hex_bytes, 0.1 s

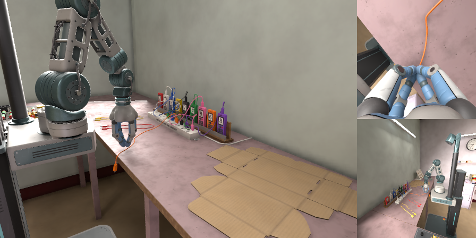R -215 378 893, 1 100 -2, 75 -2 -66, 2, tips 0 -10 159, 11 0 160, 0 11 159, -11 0 159. Base. Camera 416, 0 30 95, 100 -1 0

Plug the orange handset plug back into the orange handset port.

80E7FD80581180B7E3FFF800800800800800800800800800800800800800800800
